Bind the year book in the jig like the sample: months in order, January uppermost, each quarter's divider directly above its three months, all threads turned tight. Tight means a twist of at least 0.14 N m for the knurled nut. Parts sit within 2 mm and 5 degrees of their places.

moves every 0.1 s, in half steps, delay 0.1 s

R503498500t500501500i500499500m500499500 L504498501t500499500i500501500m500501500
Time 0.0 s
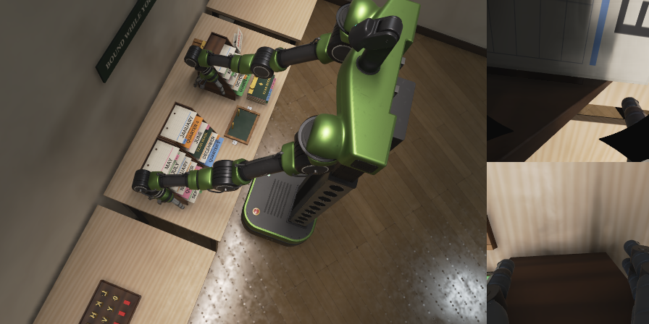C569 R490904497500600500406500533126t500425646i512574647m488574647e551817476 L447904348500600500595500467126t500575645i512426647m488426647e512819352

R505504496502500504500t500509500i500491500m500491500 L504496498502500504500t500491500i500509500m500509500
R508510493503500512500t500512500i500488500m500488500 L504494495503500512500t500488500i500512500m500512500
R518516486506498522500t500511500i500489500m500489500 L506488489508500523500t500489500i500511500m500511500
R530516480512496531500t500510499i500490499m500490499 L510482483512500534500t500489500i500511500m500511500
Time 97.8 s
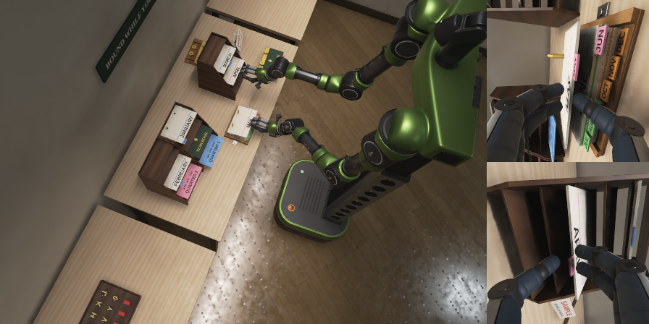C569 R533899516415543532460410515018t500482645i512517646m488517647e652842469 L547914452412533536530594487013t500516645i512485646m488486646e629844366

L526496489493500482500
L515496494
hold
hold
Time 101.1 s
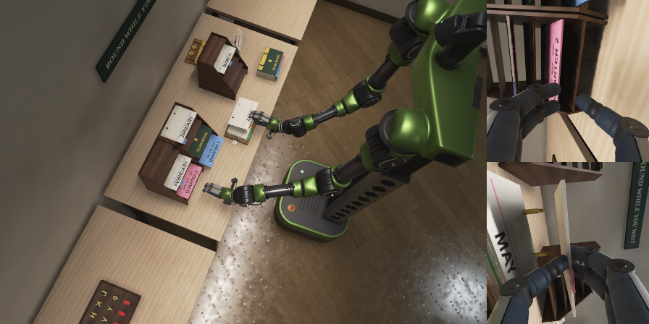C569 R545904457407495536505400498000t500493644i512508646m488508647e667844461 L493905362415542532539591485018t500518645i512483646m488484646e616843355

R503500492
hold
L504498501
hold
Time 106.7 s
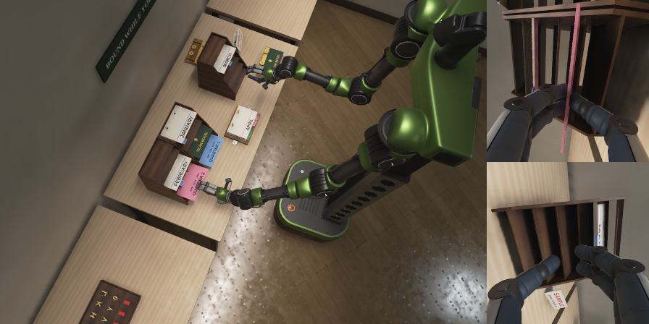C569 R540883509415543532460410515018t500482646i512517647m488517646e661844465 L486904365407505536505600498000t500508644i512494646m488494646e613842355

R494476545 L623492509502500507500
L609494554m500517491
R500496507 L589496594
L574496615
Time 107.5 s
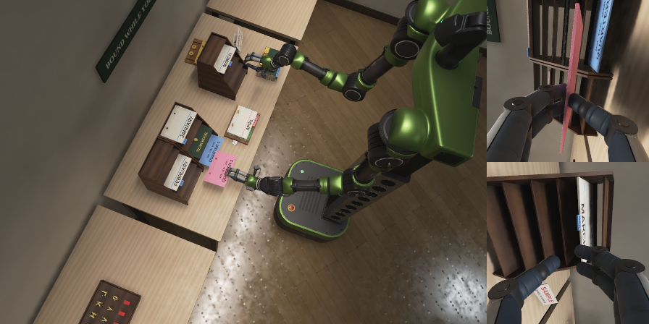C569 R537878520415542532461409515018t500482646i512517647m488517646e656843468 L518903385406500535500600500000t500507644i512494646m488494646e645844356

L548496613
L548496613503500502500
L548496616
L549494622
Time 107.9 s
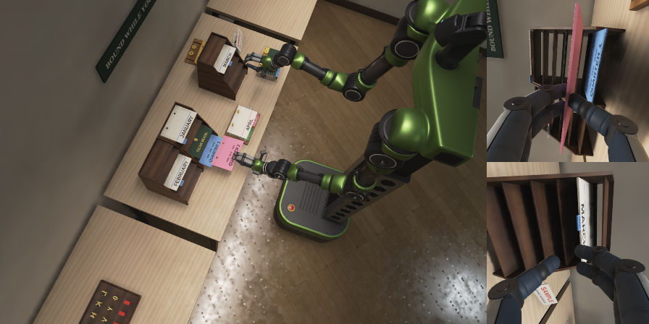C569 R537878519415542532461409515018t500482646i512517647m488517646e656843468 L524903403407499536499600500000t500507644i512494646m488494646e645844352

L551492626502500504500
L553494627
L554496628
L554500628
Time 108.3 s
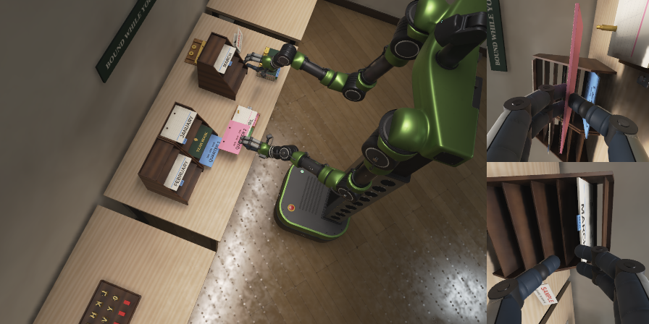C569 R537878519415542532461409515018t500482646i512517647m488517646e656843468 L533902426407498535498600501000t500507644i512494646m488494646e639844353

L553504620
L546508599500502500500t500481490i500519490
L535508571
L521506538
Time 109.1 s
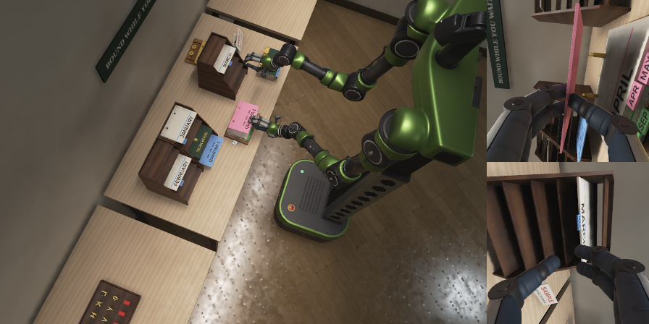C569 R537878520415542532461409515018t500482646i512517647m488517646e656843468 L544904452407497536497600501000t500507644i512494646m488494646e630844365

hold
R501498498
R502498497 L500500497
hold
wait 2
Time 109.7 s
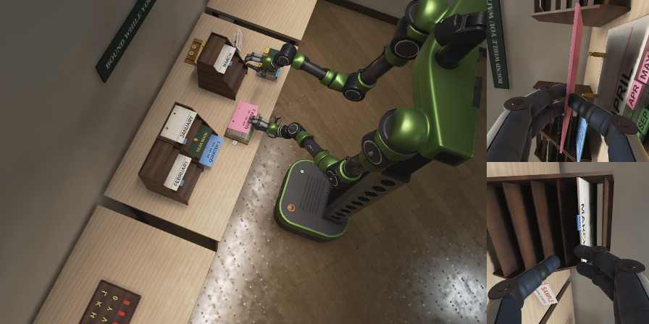C569 R538878519415542532461409515018t500482646i512517647m488517646e656843468 L543904452407497536497600501000t500507644i512494646m488494646e630844365

L500510500
R501498498 L498522499
L498528499
L498528499
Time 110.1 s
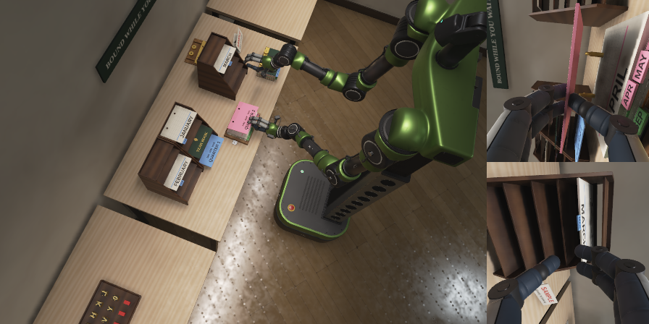C569 R538878519415542532461409515018t500482646i512517647m488517646e656843468 L543906452407497536497600501000t500507644i512494646m488494646e630844366

L500526500
L501522498
L502516497
hold
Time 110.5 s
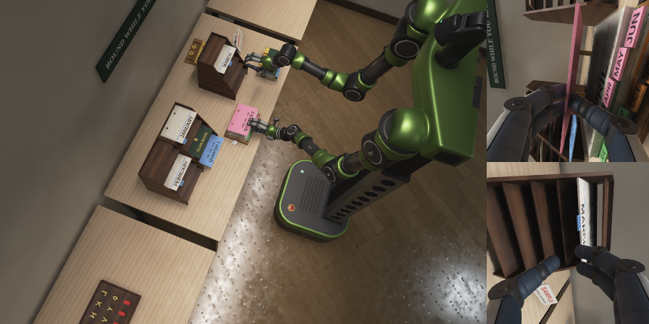C569 R537878519415542532461409515018t500482646i512517647m488517646e656843468 L543910452407497536497600501000t500507644i512494646m488494646e628843369

hold
hold
hold
R484498491 L500500497498500493500
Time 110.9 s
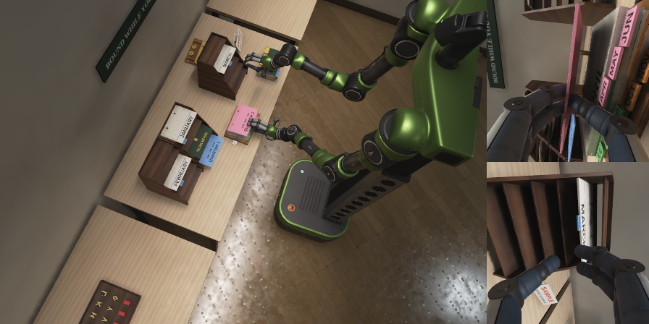C569 R538878519415542532461409515018t500482646i512517647m488517646e656843468 L543911452407497536497600501000t500507644i512494646m488494646e628843370

R466500485 L500498497495500486500
R438504483 L500500497490500477500
R417508488 L498500499487500470500t500486493i500515493m500513493
R420508497 L500502500487500468500t500495498i500505498m500505498
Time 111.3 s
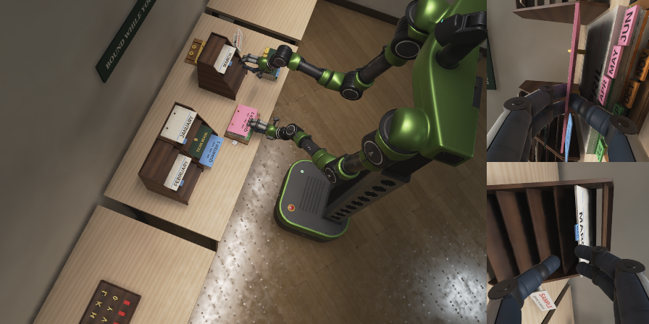C569 R531879518415542532461409515018t500482646i512517647m488517646e653842469 L543911451407507536506600497000t500508644i512494646m488494646e628844368

R435508506 L500502500488500469500t500501500i500499500m500499500
R462506507 L503500500491500476500t500501500i500498500m500498500
L506498499493500482500t500499499i500499500m500499500
L511496496495500486500t500500499i500499500m500499500
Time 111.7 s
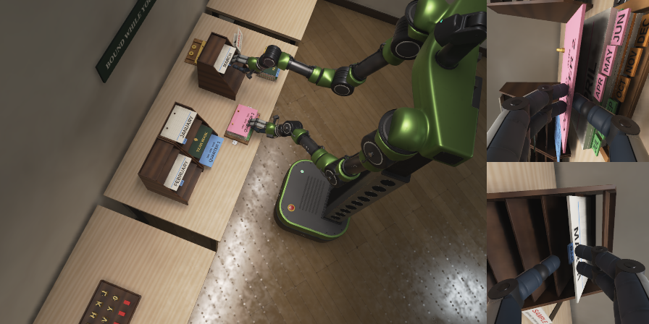C569 R521880518415542532461409515018t500482646i512517647m488517646e642839472 L543912451409523535521597492001t500510645i512493647m488492646e629844367

L519496492495500486500t500506500i500492500m500493500
L527494488495500484500t500510500i500489499m500491500
L534494485493500480500t500509501i500491500
L532494487492500481500i500496500
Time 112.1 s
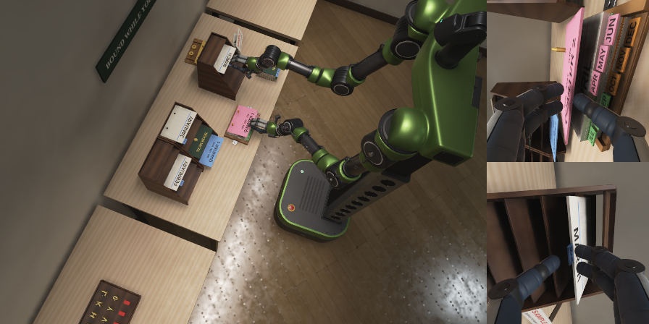C569 R520881518415542532461409515018t500482646i512517647m488517646e642839472 L546912450412533534531594488014t500517645i512485646m488486646e630844365

R501498498 L527494490494500485500t500501500
L518498493496500489500t500498500
Lt500498500
hold
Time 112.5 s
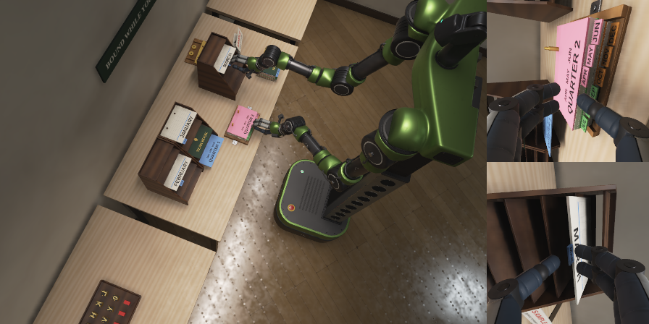C569 R520881518415542532461409515018t500482646i512517647m488517646e642839472 L550912449415542533539591485019t500519645i512483646m488483646e631844362

L501498498
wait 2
R488498503 L489486484
R476498509t500503500i500498500m500497500 L474472468
R465498514t500506498i500496499m500497499 L450460443
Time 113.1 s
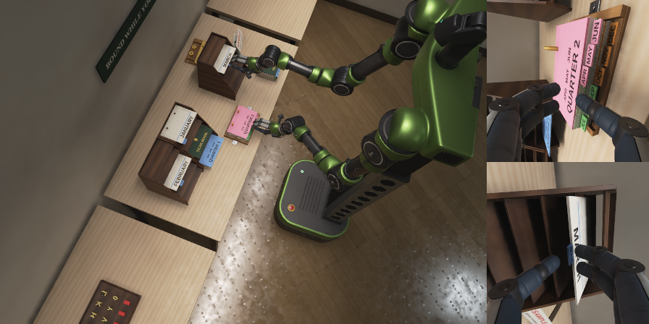C569 R520881518415542532461409515018t500482646i512517647m488517646e641839473 L550911448416543533540590485018t500518645i512483646m488483646e632844362

R465500514t500504500i500496500m500497500 L430454423
R473494510504500511500t500505500i500495500m500496500 L419456407
R486492505509500522500i500496500 L413458400
R497488500512500531500t500505500i500495500m500496500 L412464397
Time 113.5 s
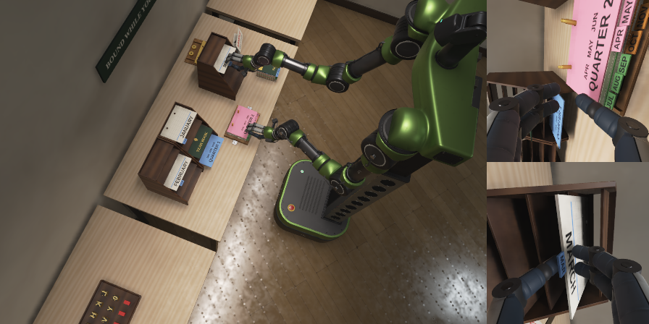C569 R514880521415541533462409514010t500487645i512513647m488514646e636837475 L540905437416543533540590485018t500518645i512483646m488483646e634844358

R501486498514500535500t500505500i500495500m500495500 L411468396
R501488498512500534500t500505500i500495500 L411470396
R505492496511500528500t500499500i500499500m500495500 L409472395
R523496490510500523500t500502499i500498499m500499500 L408472396
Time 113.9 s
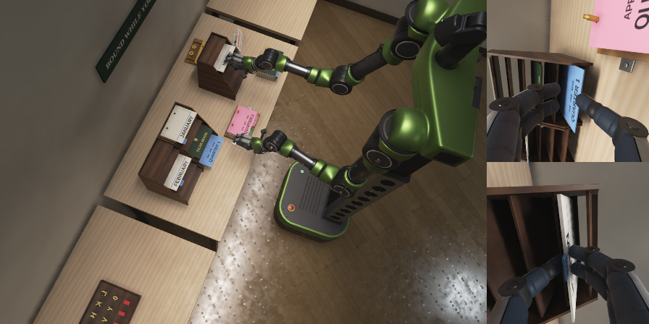C569 R513878521409522535479403508001t500491646i512509647m488509647e640839473 L525899420416543533540590485018t500518645i512483646m488483646e635844357

R546496482510500520500t500511495i500492496m500493497 L408474396
R578496469509500522500t500520490i500486493m500488494 L411474396499498502500
R607494457508500523500t500524486i500482491m500483491 L412472394
R621496445507500518500t500522487 L412472394
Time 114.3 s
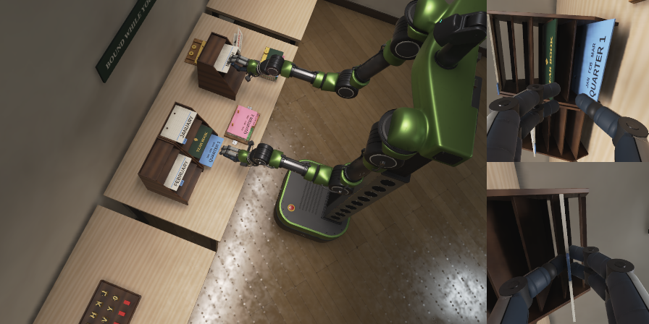C569 R519878519407509535492400503000t500492645i512508647m488508647e650842469 L509895402416543533540590485018t500518645i512483646m488483646e631844359

R618500436504500511500t500521488i500482491 L411470396
R587518417t500520489i500481491 L409474397
R551538398 L410474400
R525554384 L423478415
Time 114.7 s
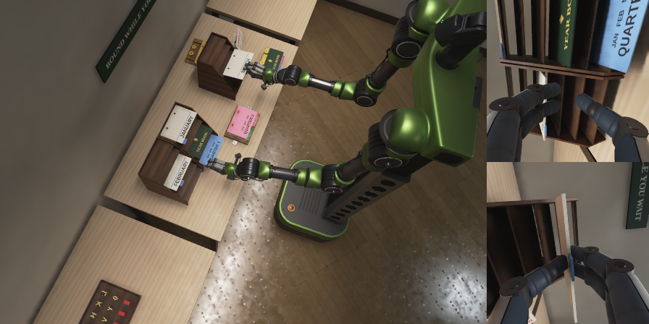C569 R538878509407501536499400500000t500494644i512508646m488508646e670844462 L494890385415542533539591485018t500518645i512483646m488483646e620843359

R512560377 L442482434
R509562374 L466488459
R509560374
R511560376
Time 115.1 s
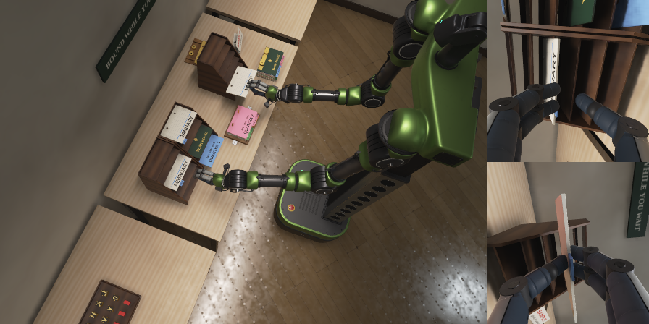C569 R541888489407501536499400500000t500494644i512508646m488508646e675844461 L483888372415542533540591485018t500518645i512483646m488483646e610841357

R511558376
R508556376
R507550378
R507536393
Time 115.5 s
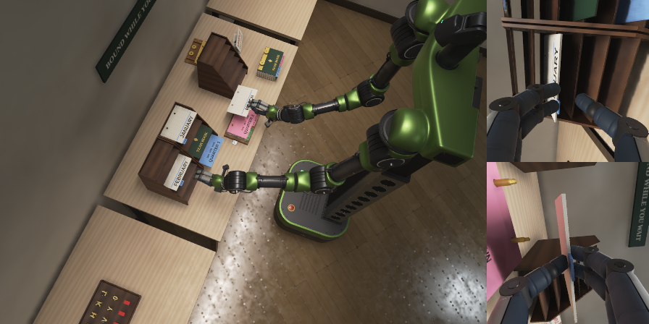C569 R542898468407500536500400500000t500494644i512508646m488508646e672844462 L483887371415542532540591485018t500518645i512483646m488483646e609841357

R508522416 L503498500
R506510449
R505504476
Rm500482491
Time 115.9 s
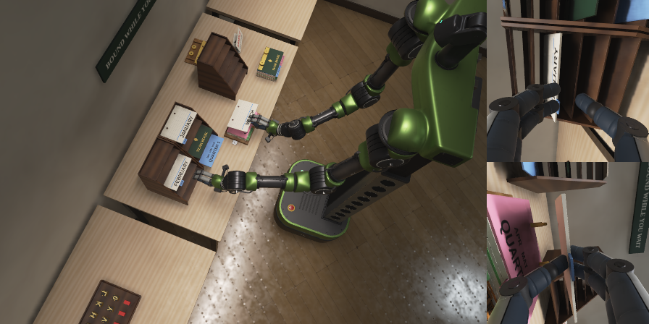C569 R543903452407500536500400500000t500494644i512508646m488508646e666844460 L482887371415543532540591485018t500518645i512483646m488483646e609841357

hold
hold
hold
hold
hold
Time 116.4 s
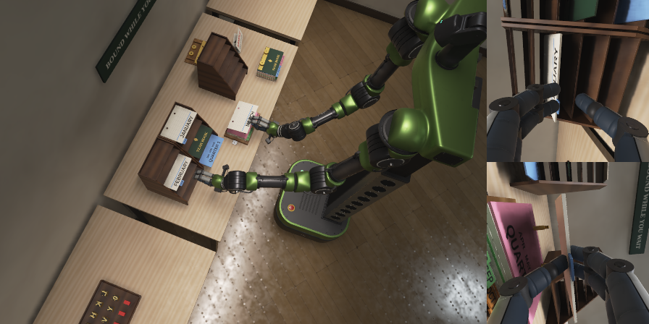C569 R543903451407500536500400500000t500494644i512508646m488508646e666844460 L483887371415542532540591485018t500518645i512483646m488483646e609841357

R503498502 L503496502
hold
hold
R502500501
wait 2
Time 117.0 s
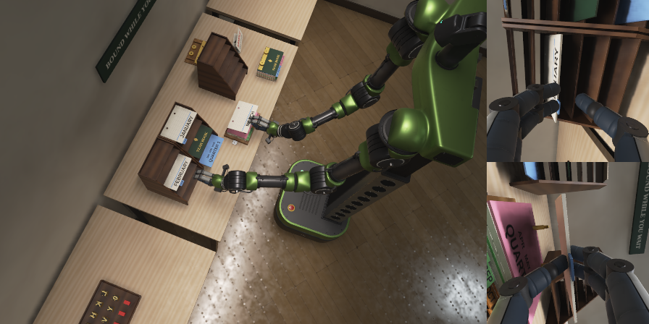C569 R543903451407500535500400500000t500494644i512508646m488508646e666844460 L483887372415542532540591485018t500518645i512483646m488483646e609841357

Rt500519490m500482490
R502504501
R502518501
R503526500
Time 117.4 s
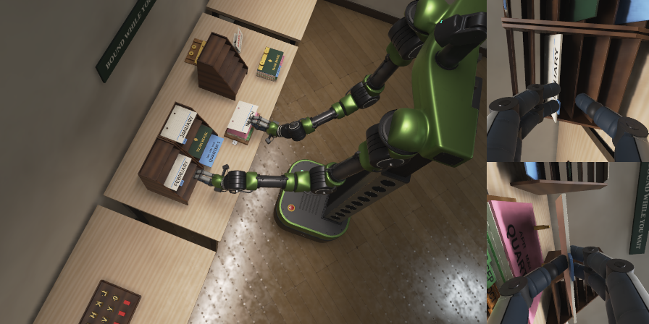C569 R543904451407500535500400500000t500493644i512508647m488508646e666844460 L483887372415542532540591485018t500518645i512483646m488483646e609841357

R503530500
R504526501
R504524501
R503518500
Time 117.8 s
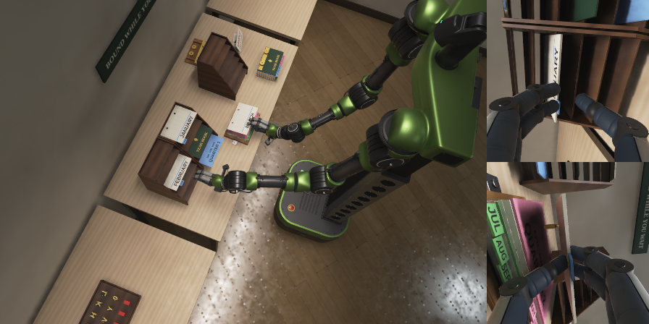C569 R543908451407500536500400500000t500493644i512508647m488508646e663844459 L483887372415542532540591485018t500518645i512483646m488483646e609841357

R502512501
hold
hold
hold
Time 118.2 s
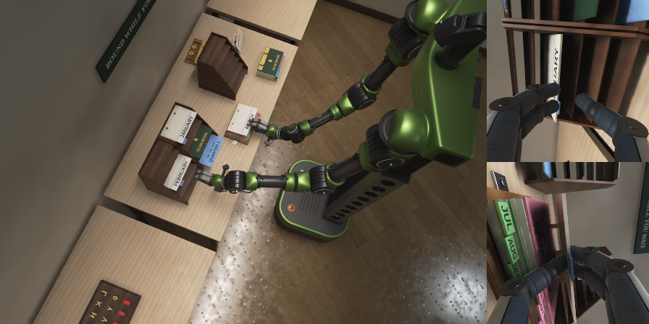C569 R543911451407500535500400500000t500493644i512508647m488508646e662844458 L483887372415542532540591485018t500518645i512483646m488483646e609841357

hold
R502498501498502493500 L484502508
R502498501495500486500 L465508516
R500498503491500476500 L448510523
R499500502487500468500t500514493i500485493m500486493 L448512523
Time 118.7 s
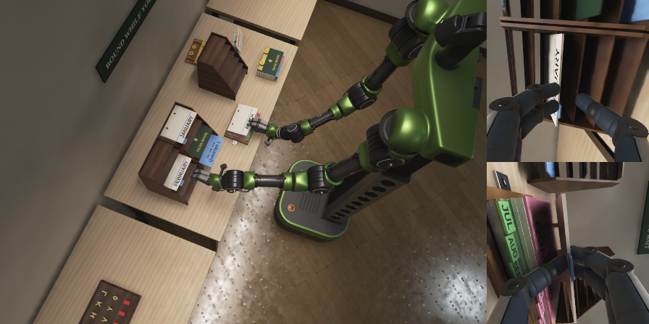C569 R543911452407505536495400501000t500493644i512508646m488508646e662844458 L479888373415542532539591485018t500518645i512483646m488483646e607840357

R500500500485500466500t500505498i500495498m500495498 L464506518
R501500498486500469500t500499500i500501500m500501500 L483502510
R504500498490498477500t500498500i500502500m500502500
R508498496493500482500t500501500i500501500m500501500
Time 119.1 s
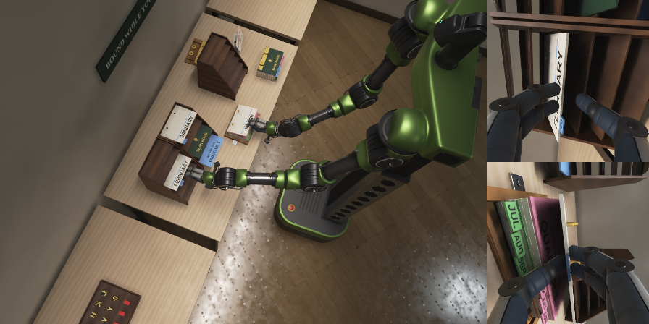C569 R543912452410525535477403509000t500491645i512509647m488509646e664844459 L473889376415542532540591485018t500518645i512483646m488483646e599837358

R524496491494500485500t500500499i500501500m500501500
R539494484493500482500t500494500i500506500m500506500
R552494481493500482500t500491500i500508500m500508500
R550494483493500482500t500491500m500506500
